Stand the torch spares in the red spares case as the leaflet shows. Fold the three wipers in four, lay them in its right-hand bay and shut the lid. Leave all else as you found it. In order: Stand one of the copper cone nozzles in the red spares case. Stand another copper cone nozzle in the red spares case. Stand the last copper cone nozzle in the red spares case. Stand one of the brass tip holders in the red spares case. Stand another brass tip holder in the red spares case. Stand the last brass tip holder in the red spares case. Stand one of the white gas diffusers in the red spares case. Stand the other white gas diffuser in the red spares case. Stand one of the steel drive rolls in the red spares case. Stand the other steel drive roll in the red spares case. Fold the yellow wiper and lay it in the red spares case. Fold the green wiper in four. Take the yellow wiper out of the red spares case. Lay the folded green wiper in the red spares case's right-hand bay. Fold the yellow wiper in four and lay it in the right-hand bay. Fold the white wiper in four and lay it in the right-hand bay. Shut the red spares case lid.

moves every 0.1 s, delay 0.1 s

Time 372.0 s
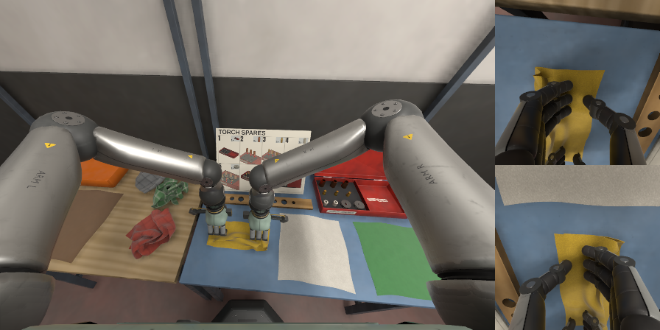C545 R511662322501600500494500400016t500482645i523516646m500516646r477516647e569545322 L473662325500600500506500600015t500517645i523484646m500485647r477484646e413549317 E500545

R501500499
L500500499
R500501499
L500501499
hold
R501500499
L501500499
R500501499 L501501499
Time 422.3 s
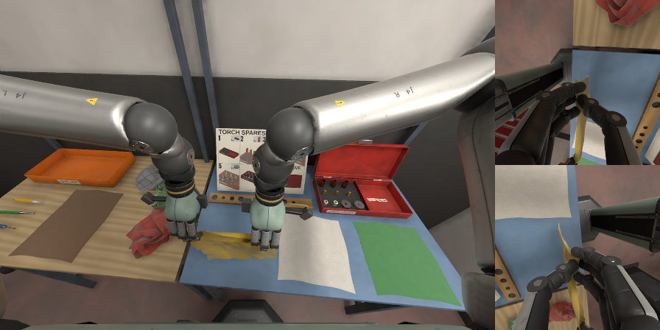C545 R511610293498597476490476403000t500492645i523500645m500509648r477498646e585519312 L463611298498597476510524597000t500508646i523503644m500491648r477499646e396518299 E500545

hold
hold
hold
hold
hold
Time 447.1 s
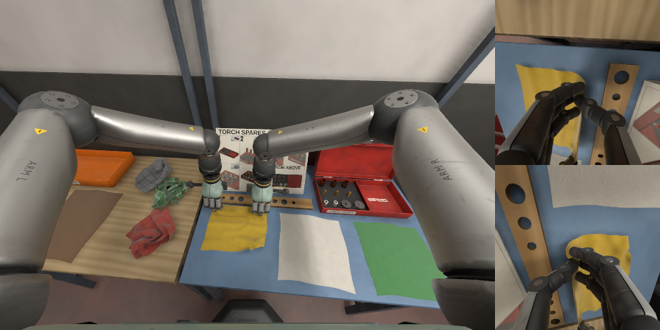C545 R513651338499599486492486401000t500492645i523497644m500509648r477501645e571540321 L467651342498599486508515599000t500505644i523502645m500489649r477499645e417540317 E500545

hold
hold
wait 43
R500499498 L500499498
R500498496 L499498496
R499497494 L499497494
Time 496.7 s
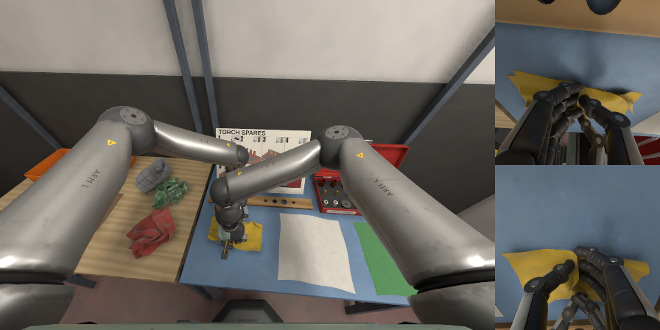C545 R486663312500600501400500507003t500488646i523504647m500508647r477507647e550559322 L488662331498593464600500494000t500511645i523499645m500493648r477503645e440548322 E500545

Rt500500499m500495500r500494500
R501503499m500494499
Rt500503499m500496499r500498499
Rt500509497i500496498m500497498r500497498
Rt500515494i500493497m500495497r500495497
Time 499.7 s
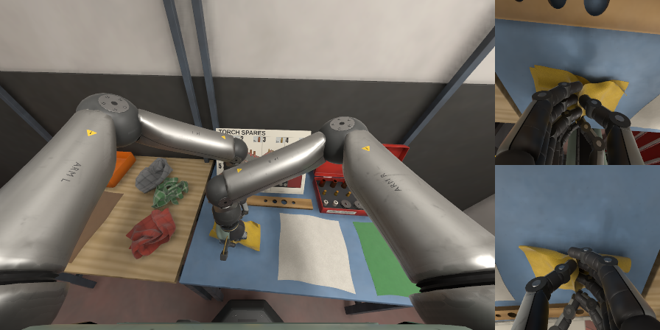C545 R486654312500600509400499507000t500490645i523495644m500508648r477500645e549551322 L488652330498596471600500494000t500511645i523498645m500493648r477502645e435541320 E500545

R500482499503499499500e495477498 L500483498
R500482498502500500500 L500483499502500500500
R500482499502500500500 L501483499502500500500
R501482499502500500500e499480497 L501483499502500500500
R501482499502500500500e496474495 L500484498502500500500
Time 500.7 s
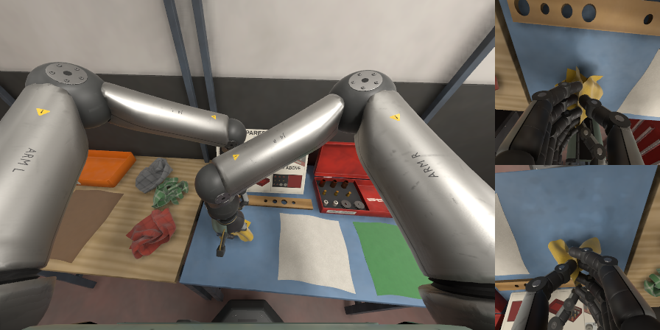C545 R487635312501599517400500506000t500490645i523496645m500508648r477500645e548531319 L488634330499598479600500494000t500511645i523498645m500493648r477502645e430528317 E500545

R500488499e499484495 L500489499501500500500
R500491499501500500500e498486495 L500491499
R500493499e498487495 L500494499501500500500
Re499494497 L500497498
hold
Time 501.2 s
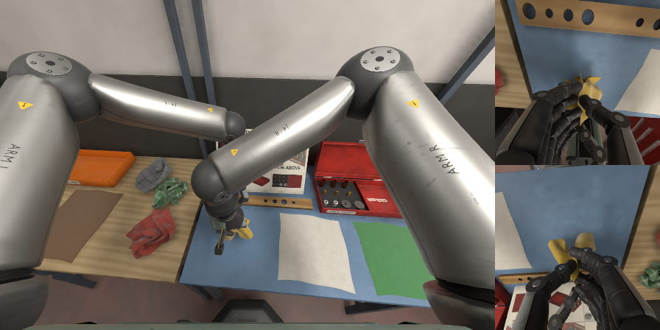C545 R487631312501598519400500506000t500490645i523496645m500508648r477500645e546524316 L488630330499598481600500494000t500511645i523498645m500493648r477502645e429525316 E500545

hold
hold
hold
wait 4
R499499499500500499500 L499500499500500499500
R498499499500500497500 L498500499500500497500
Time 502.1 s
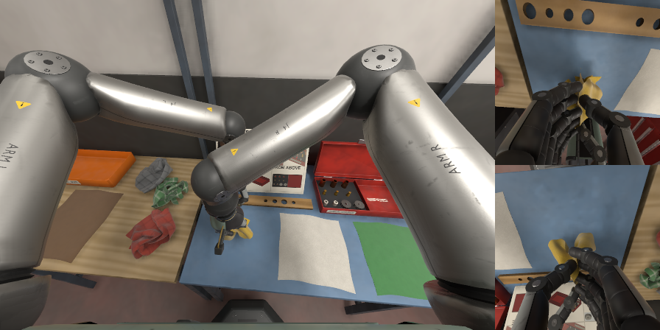C545 R486631311502598519400500506000t500490645i523496645m500508648r477500645e545524316 L487630330499598481600499494000t500511645i523498645m500493648r477502645e428525316 E500545

R495499499500500495500 L495500500500500495500
R493500500500500494500 L493500500500500494500
R492500500500500493500e475497493 L492501499500500493500r500500501
R492501500500500492500e470494489 L492501499499500492500
R494502499500500490500e466494486 L494504500499500490500
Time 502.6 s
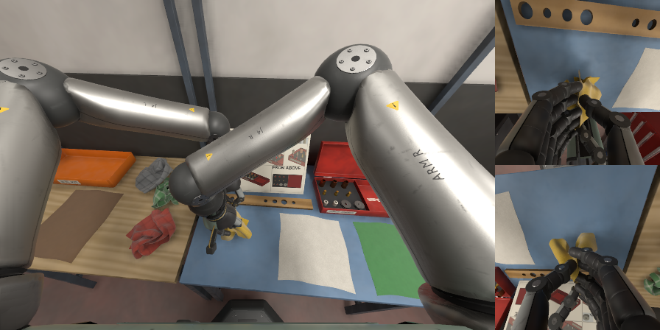C545 R483631312513597518401513506000t500490645i523496645m500508648r477500645e534522312 L484631331511597480599487494000t500511645i523498645m500493648r477502646e417528314 E500545

R498505499500500489500e467499486 L496507500499500489500
R503507499500500492500 L502508499500500491500
R508508499500500495500 L508508498500500494500
R512508499500500496500 L512508498500500496500
R512508498500500497500 L512508499500500497500
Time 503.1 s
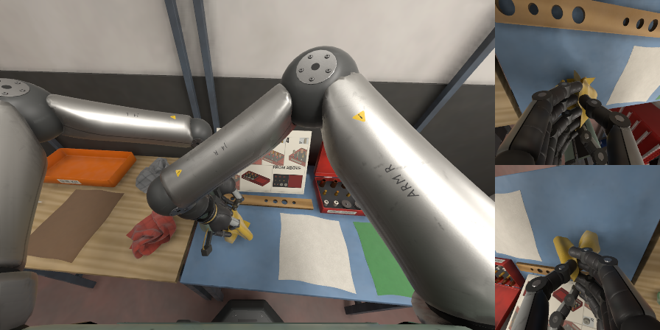C545 R485635312527594518404527506000t500490645i523496645m500508648r477500645e524523309 L486636331525595479596473494000t500511645i523498645m500493648r477502646e409534313 E500545

R510508498500500497500 L511508498500500497500
R510508498500500496500 L510508498500500497500
R510508498500500496500 L509508498500500496500
R510508498500500497500 L510508498500500496500
R511508498500500497500 L511508499500499496500
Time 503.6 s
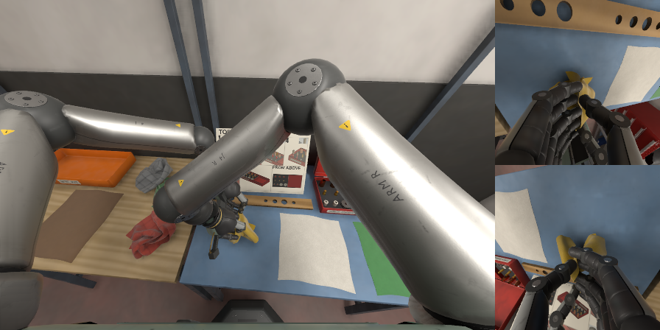C545 R490640311533593518406533506000t500490645i523496645m500508648r477500645e522527309 L492641330531593479594467494000t500511645i523498645m500493648r477502646e410540314 E500545

R511508498500500496500e498511503 L511508499500500497500
R509509498500500498500 L509509498
R507511498500500501500 L508510498500500500500
R506511499500500504500 L506511498500500503500
R505512499500500506500 L505511499501500506500
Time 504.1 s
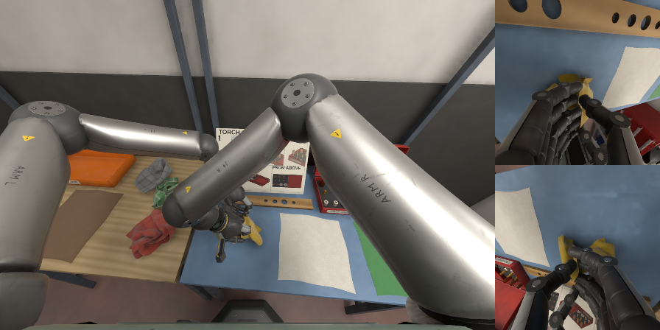C545 R495646311534592517406534506000t500490645i523496645m500508648r477500645e524531311 L496646330532592479594466494000t500511645i523498645m500493648r477502646e414544316 E500545

R505512499501500507500 L505512499501500507500
R504512498501500507500 L503512498501499507500
R502512498500500508500 L501512498501500508500
R501512498500500509500e522513511 L501512499501500509500
R500511499501500509500 L501511500501500509500
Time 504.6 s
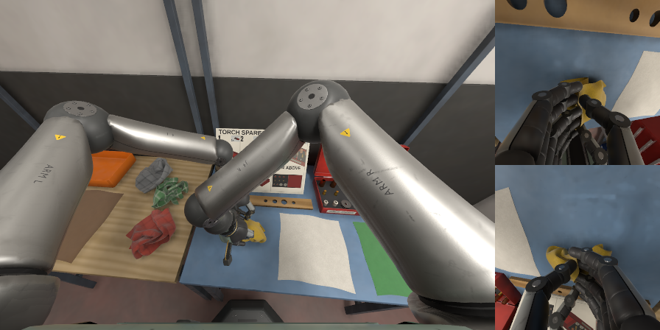C545 R495653311521596518402520506000t500490645i523496645m500508648r477500645e532536316 L496653330519596480598480494000t500511645i523498645m500493648r477502646e425545320 E500545

R500510499501500509500 L500510499501500509500
R499509499501500509500 L498509499501500509500
R499507499501500508500 L498507499501500508500e524499502
R499506499500500507500 L499506499501500507500
R499505498500500505500 L499505499501500506500
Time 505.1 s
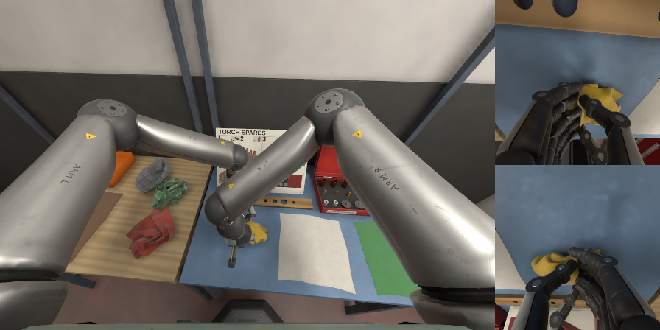C545 R494658311506598519400505506000t500490645i523496645m500508648r477500645e541539319 L495658330504598481600495494000t500511645i523498645m500493648r477502646e436544321 E500545

R499504499501500504500 L499503499500500504500
R499503499500500503500 L499502499500500503500
R499501499500500502500 L499501499
hold
hold
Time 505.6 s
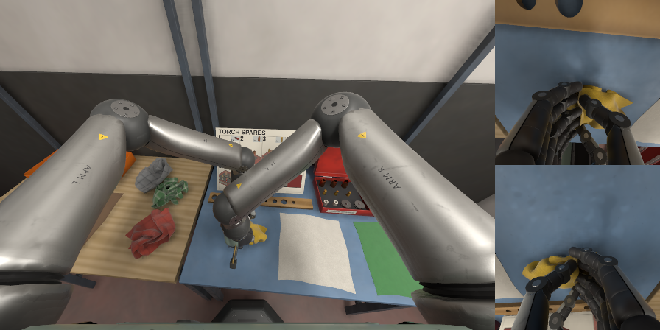C545 R493659311501598519400500506000t500490645i523496645m500508648r477500645e543541320 L494659330499598481600500494000t500511645i523498645m500493648r477502646e439545321 E500545

Rr500499500
Rt500502498i500506501m500498498r500504500
Rt500494500i500516502m500506499r500514501
Rt500488500i500521501m500512499r500519501
Rt500486501i500516501m500513500r500517501
Rt500490500i500513500
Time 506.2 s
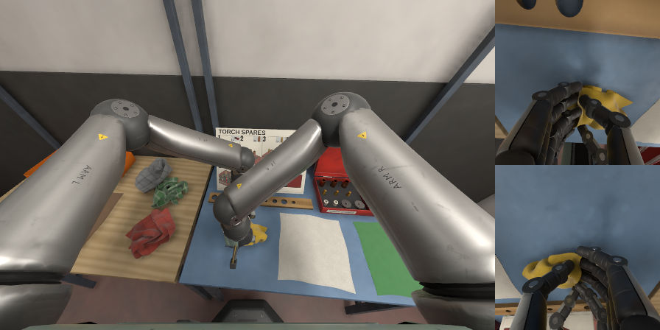C545 R493659311501598519400500506017t500482645i523513646m500517647r477516646e543541320 L494659330499598481600500494000t500511645i523498645m500493648r477502646e439545321 E500545

Rt500495500
Ri500505500m500501500
Rr500501500
hold
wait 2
R501498499 L500499499500499500500
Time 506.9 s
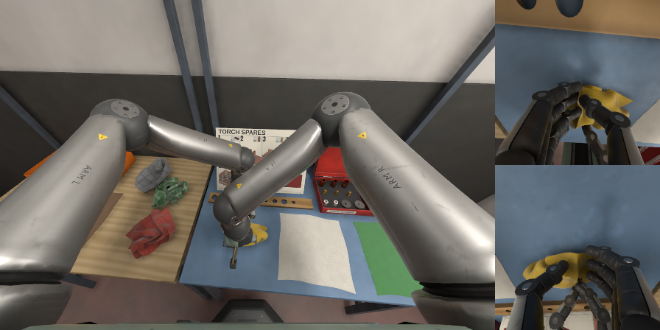C545 R493659311501598519400500506026t500477645i523521646m500521647r477521646e543541320 L494659330499598481600500494000t500511645i523498645m500493648r477502646e439545321 E500545

R501496499500499500500 L499499499499498500500
R501495499 L499499500499497500500
R501494498500499500500 L498498500499495500500
R501492498500498500500 L498497500498494500500
R502491498500498500500 L498497500498494500500
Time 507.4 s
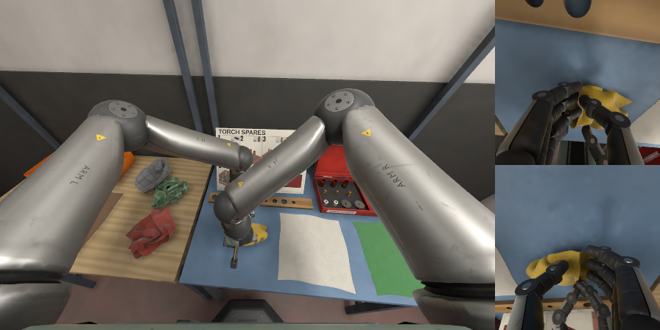C545 R494656311501598519400500504026t500477645i523521646m500521647r477521646e544539320 L494659330501598478600500501000t500511645i523498645m500493648r477502646e437546321 E500545

R503491498500498500500 L498498500498493500500
R504490499500497500500 L499499499499491500500
R505492500499493499500 L499499499499490500500
R506494500499489499500e510491500 L498499499499490500500
R507495500498487500500e513492500 L499499499499490499500
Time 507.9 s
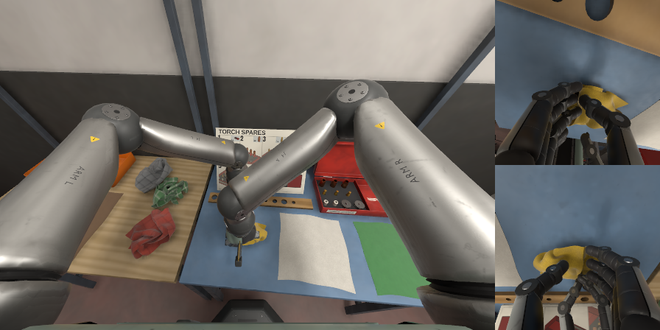C545 R496652311499598518400501493026t500477645i523521646m500521647r477521646e548535320 L493659331504597476598500517000t500511645i523498645m500493648r477502646e433547321 E500545

R507495501498487500500e515493500 L499498499498489499500
R508496501498487500500 L499498500498489500500
R508495501499487499500 L498499500499490500500
R508495501499487499500 L498499499499490499500
R508496501498487500500 L499499499499490499500
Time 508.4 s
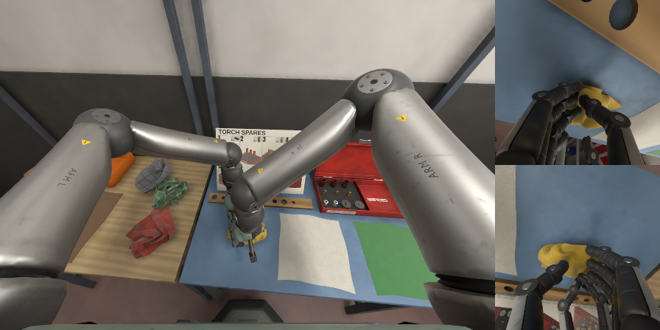C545 R500650312496599515405501468026t500477645i523521646m500521647r477521646e555531319 L492658331511596475593499537000t500511645i523498645m500493648r477502646e427550320 E500545

R509496502498487500500 L499499500499489500500
R509496502498487500500 L499499500499489500500
R508497503499487499500 L499499499499490500500
R507499504499487499500 L498499499499490499500
R507500504498487499500e509497499 L498499499500489499500
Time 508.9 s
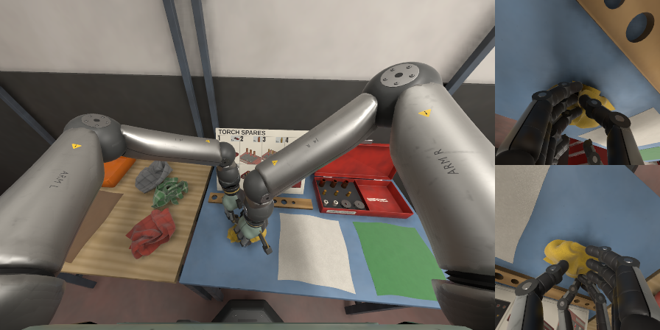C545 R504649314494599510416500446026t500477645i523521646m500521647r477521646e563529319 L491658331516596476584500554000t500511645i523498645m500493648r477502646e422552320 E500545

R507500504498487499500e505496498 L498499499500489500500
R507501504499487499500 L500499499500489500500
R507502505499488498500 L500499499500489500500
R507502506499488498500 L499499499500490500500
R507503506499487499500e509507501 L499499499500490500500
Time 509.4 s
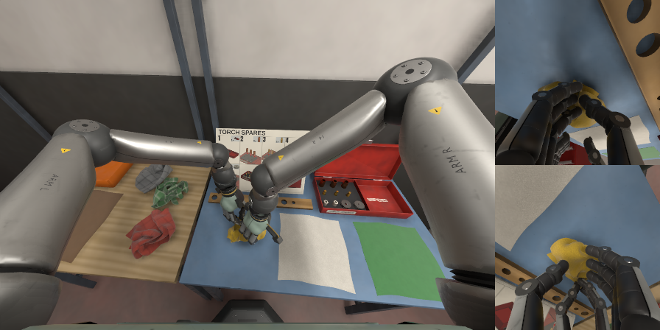C545 R508650317495600506432501427026t500477645i523521646m500521647r477521646e566528318 L491658331521596479571500571000t500511645i523498645m500493648r477502646e416554318 E500545

R507503506499488499500e513511502 L499499499500490500500
R506502505498489498500e508509502 L500499498500491500500
R505502504499490498500 L500500499500492500500
R504501503499491499500 L499500499500493500500
R504501502499493500500 L499499498500494500500
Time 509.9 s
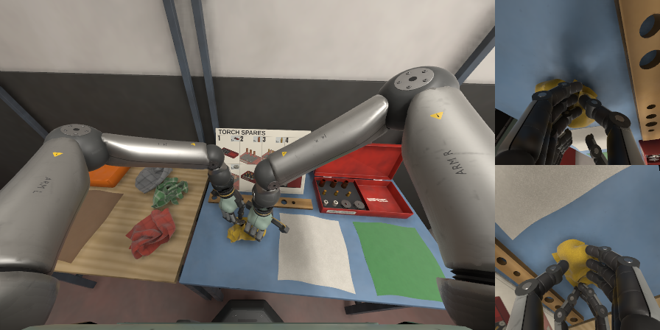C545 R511652320496600502448500414026t500477645i523521646m500521647r477521646e569531319 L490658331524596483558500581000t500511645i523498645m500493648r477502646e413556317 E500545

R504501502500494499500 L500499499501495500500
R503501501500495499500 L500499499501496500500
R501500501500497500500 L500499499500497500500
R501499500500498500500
hold
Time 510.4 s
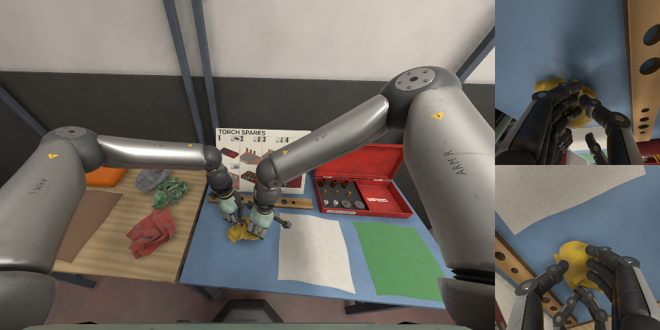C545 R512652321497600502455500410026t500477645i523521646m500521647r477521646e570530319 L490658331525596485553500585000t500511645i523498645m500493648r477502646e411557316 E500545

hold
hold
R501499499 L500497499t500494498i500501500m500506498r500501499
R502498498500500501500 L499494498501501501500
R503496497501499501500 L498490498501502501500
R504496496501499501500 L499488498501503502500t500494497m500507497r500501499
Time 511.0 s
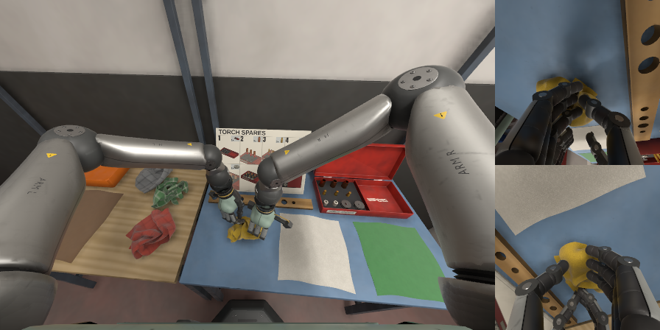C545 R513652321496600502456500410026t500477645i523521646m500521647r477521646e571530318 L490656331524596485554500584000t500511645i523499645m500493648r477503645e411555316 E500545

R505495496501498502500 L498485498501504502500
R507494495501498503500e517501497 L498482498501505502500
R508494494501498503500e521505497 L497479498502505503500
R508493494501497502500e521505497 L497478497502506503500
R509493494501497502500 L497476497502506503500
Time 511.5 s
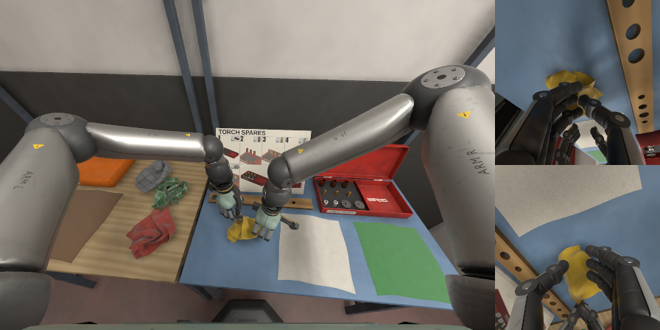C545 R516649319492600504460500408026t500477645i523521646m500521647r477521646e580530317 L488646330518597486561500579000t500511645i523499645m500493648r477504645e411547316 E500545

R509492494501497503500 L496475497502506503500
R508491494501497503500 L496475497502506503500e505480499
R507491494501497503500e521503493 L497475496502506503500e504479499
R506491494501497503500e524507493 L497475495502507502500e503481497
R506491494501497503500e524504492 L498476495501509501500
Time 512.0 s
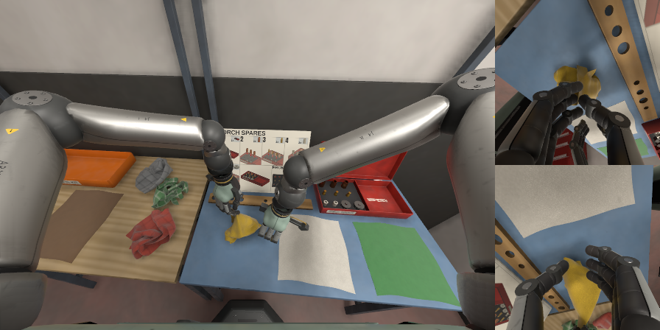C545 R520644316486599505465500406026t500477645i523521646m500521647r477521646e591531313 L486633329512599488571500571000t500511644i523499645m500493648r477504645e412537315 E500545

R505490495502496504500e521501491 L498475495501510501500
R504490495502496505500 L498475494501510501500
R504490495501497505500 L499475494501509501500
R503489495501497505500 L498476494501509501500
R502489496502496505500 L498476494501509501500e503477493
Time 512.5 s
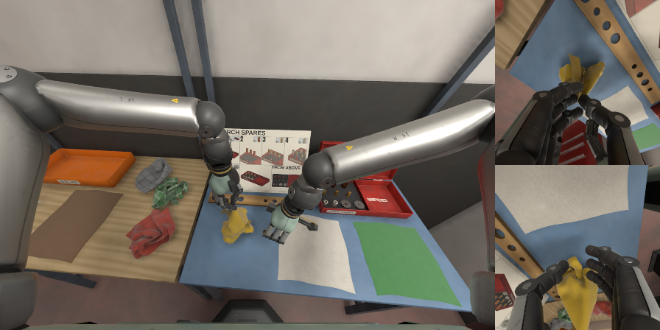C545 R523639314477597506472499404026t500477645i523521646m500521647r477521646e603530308 L485620327508599489582499557000t500511644i523499645m500493648r477504645e412527312 E500545

R501490496502496505500 L498476494501509501500e505472491
R500489496501496506500 L499475494501509501500e504475491
R500488496501496506500 L498475493501509501500e502481492
R500489497501497505500 L498476494501509501500e501484492
R500490497501497505500 L498477494501508501500e502485492
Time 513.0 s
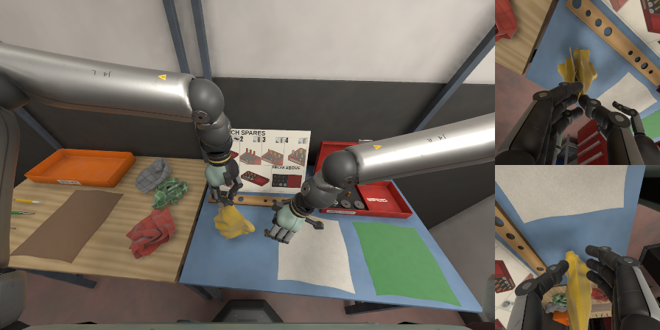C545 R523633313467594507479500402026t500477645i523521646m500521647r477521646e612531301 L484607324505599490591500542000t500511644i523499645m500493648r477504645e413515307 E500545

R500491497501497504500 L498480495501507501500e502481490
R500491497501497504500 L499482495501507501500e504479489
R499492497501498504500 L499485496500506500500e504484491
R500494497501498503500 L499487496500504500500
R499495498 L498490497500503500500
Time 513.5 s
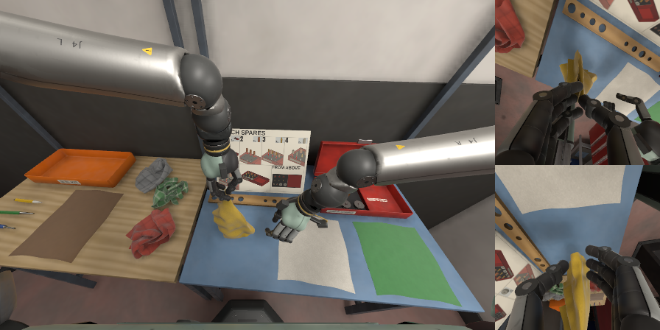C545 R523629312459591507484500401026t500477645i523521646m500521647r477521646e619531296 L483597322503600491595500531000t500511644i523499645m500493648r477504645e414506302 E500545

R499496499500499501500 L498493498500503500500
hold
L499498499
hold
hold
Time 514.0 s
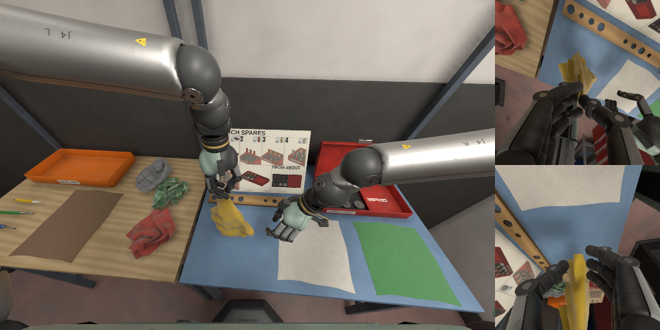C545 R523628311458591506485500401026t500477645i523521646m500521647r477521646e620531295 L483596322502600491596500528000t500511644i523499645m500493648r477504645e414505301 E500545

hold
hold
L499500498501500500500
R498500499
hold
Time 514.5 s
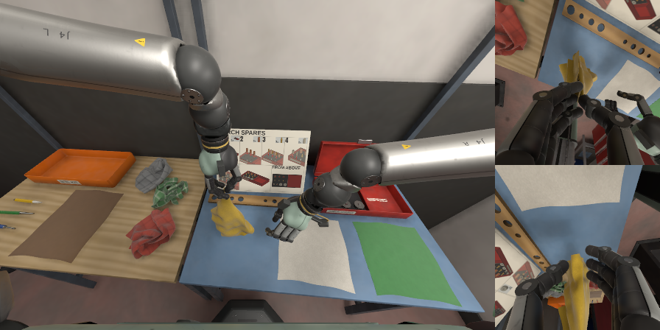C545 R523628311458591506485500401026t500477645i523521646m500521647r477521646e619532295 L483596321502600492596500528000t500511644i523499645m500493648r477504645e414505301 E500545

hold
hold
L499499499
hold
hold
hold
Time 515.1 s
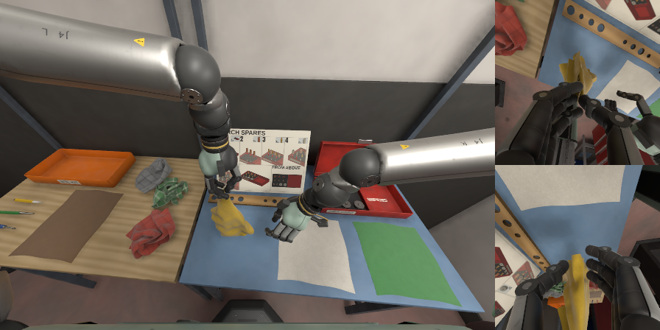C545 R522628311458591506485500401026t500477645i523521646m500521647r477521646e619532295 L483596322502600492596500528000t500510644i523499645m500493648r477504645e414505301 E500545

hold
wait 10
R499499499500500501500 L499499498500501500500
R498498499500499502500 L498499498500503500500
R498498500500499502500 L498500498500504500500
R497498501500498502500 L499500498500505500500
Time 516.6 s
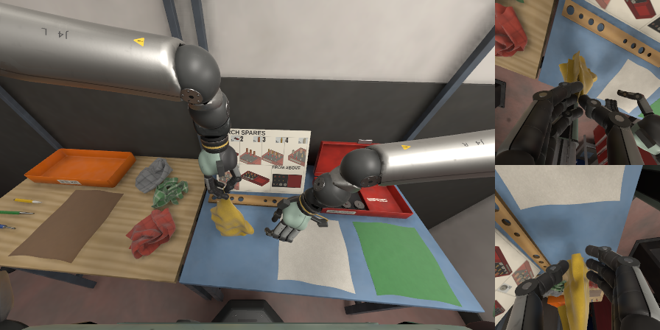C545 R522628311457590506486499401026t500477645i523521646m500521647r477521646e620532294 L483596321502600492597500526000t500510644i523499645m500493648r477504645e414504301 E500545

R497497502500498503500 L499499498500506500500
R496496502500498504500 L498499499500507500500
R495496502500497505500 L497499498500509500500
R495496503500496505500 L497499498500510500500
R495496503499496505500 L497499498500511500500
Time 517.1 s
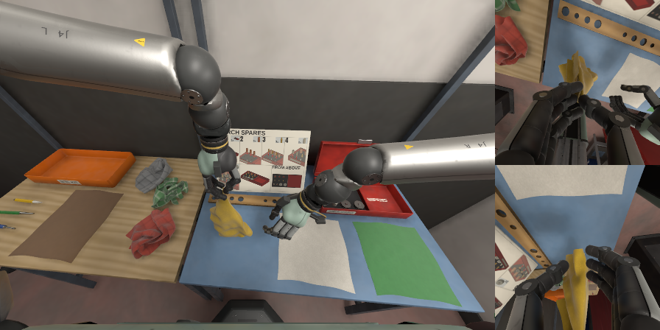C545 R520626313450587503490498400026t500477645i523521646m500521647r477521646e623535292 L482596321501600491599500512000t500510644i523499645m500493648r477504645e414504300 E500545

R494496503499496506500 L497500498500512500500
R493496504500496507500 L497500497500512500500
R493495504500496507500 L497499497500513500500
R494495504499496507500 L497499497500513500500
R494495504499496507500 L497499497500512500500
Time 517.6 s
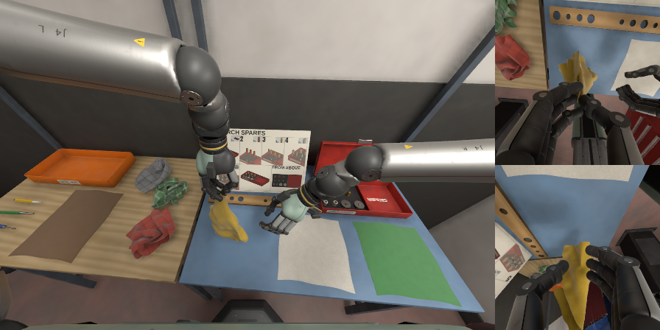C545 R517624316440580498499496400026t500477645i523521646m500521647r477521646e625538291 L481596320499600491599500488000t500510644i523499645m500493648r477504645e415502300 E500545

R493495504500496506500 L497499498500513500500
R493496503500496506500 L497499498500513500500
R493496504499495507500 L497499497500513500500
R493495504499495507500 L497499497500513500500e503495497
R493495504500496507500 L497500497500512500500
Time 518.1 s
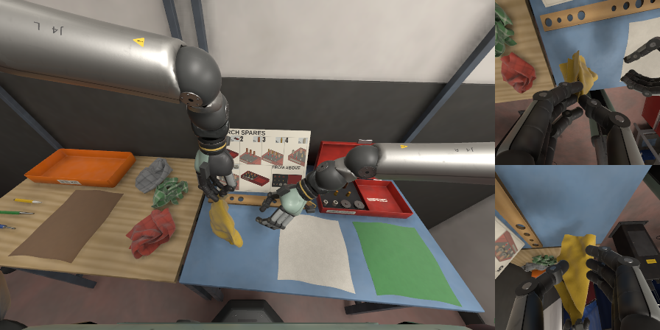C545 R513622318431572491508495400026t500477645i523521646m500521647r477521646e626541291 L479595319497600492593500464000t500510644i523499645m500493648r477504645e416500298 E500545

R493495504500496507500 L497500497500513500500
R493495504499496506500e497501505 L497499498500513500500
R493495504500496506500 L497499498500513500500
R493495504500496507500 L496499497500513500500
R493496504499496507500 L497499497500512500500
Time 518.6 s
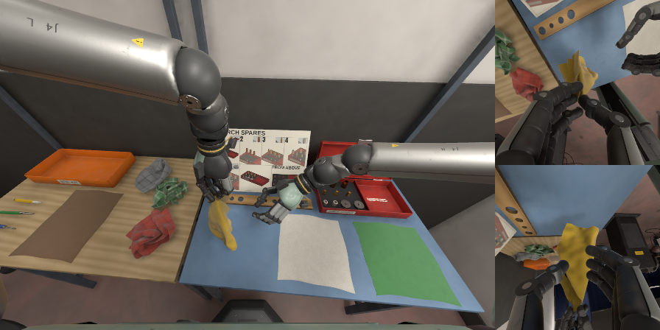C545 R509619321424563485516496401026t500477645i523521646m500521647r477521646e625544293 L478596319495600493582500442000t500510644i523499645m500493648r477504645e416499297 E500545

R493496504499496507500 L497499497500512500500
R494496504500495507500 L497499497500513500500
R493495504500495506500 L497499498500513500500
R493495504500496506500 L497499498500513500500
R493496504499496507500 L496499497500513500500
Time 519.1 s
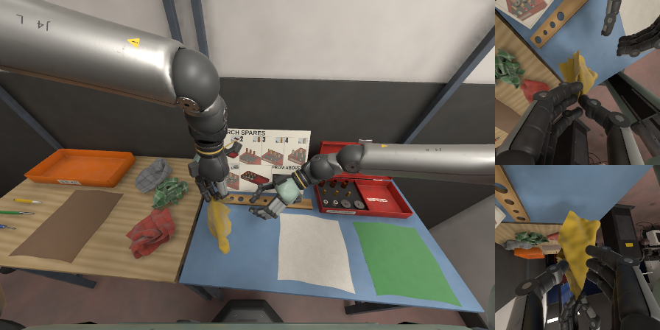C545 R506617323418553477526497403026t500477645i523521646m500521647r477521646e622547296 L477595318493600494565500424000t500510644i523499645m500493648r477504645e416497296 E500545

R493496503499496507500 L497499497500512500500
R493496503500497506500 L498500498500511500500
R494496503500497505500 L497500498500510500500
R495496503500497504500 L497499497500509500500e501497497
R496497502500497504500 L498499497500508500500
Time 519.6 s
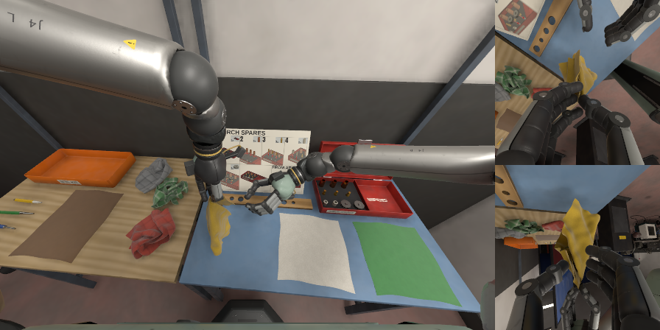C545 R503614326415543470532499405026t500477645i523521646m500521647r477521646e620550299 L475596317492600496548500412000t500510644i523499645m500493648r477504645e416496294 E500545

R496498501499498504500 L498499498500507500500
R496498501499498503500 L498499499500505500500
R497498501500499502500 L499499499500504500500
R498498500500499501500 L499500498500503500500
L499500498500502500500
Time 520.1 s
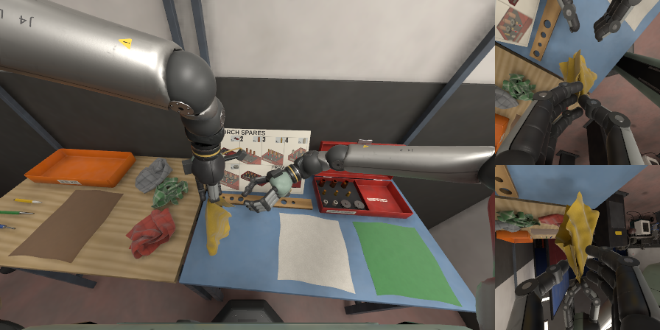C545 R501613327414538467536500407026t500477645i523521646m500521647r477521646e618552300 L475595317491600497538500407000t500510644i523499645m500493648r477504645e416495294 E500545

R499499499
hold
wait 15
R498500498
R496501498
R493502497
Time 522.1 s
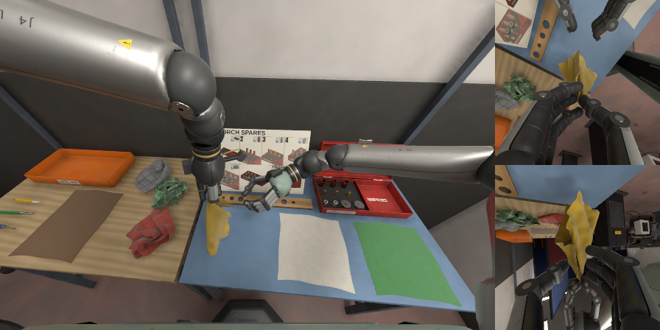C545 R500614327414538466536500407026t500477645i523521646m500521647r477521646e617552301 L475595317491600497537500407000t500510644i523499645m500493648r477504645e416495294 E500545

R491502497
R490503496
R489504495
R489504495
R489504496
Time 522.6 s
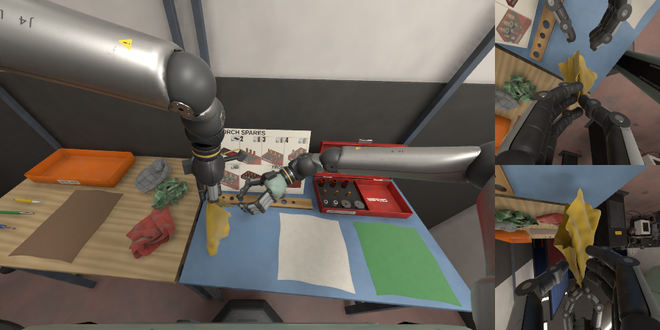C545 R496616325414538466536500407026t500477645i523521646m500521647r477521646e615554303 L475595317491600497537500407000t500510644i523499645m500493648r477504645e416495294 E500545

R489503496e492502506
R489503496e492501507
R489504495
R489504496
R490503496
